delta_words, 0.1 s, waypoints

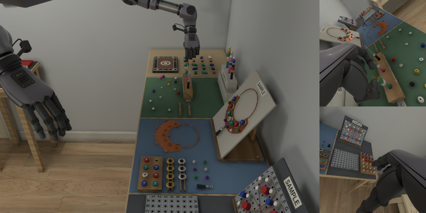R -275 403 551, 0 100 0, 87 0 -49, 96, tips 15 -12 123, 26 105 124, 5 106 125, -16 106 122, -40 102 103. L 139 635 1394, 0 100 -3, -3 3 100, 12, tips 15 -27 108, 23 -66 110, 5 -43 74, -11 -40 66, -27 -38 59. Base. Camera 777, -1 55 83, 100 1 0

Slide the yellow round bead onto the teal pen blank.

R down 1 L left 12 up 5 near 2 cw 1 open 1t500500500i500500500m500500500r500500500l500500499 B500500500
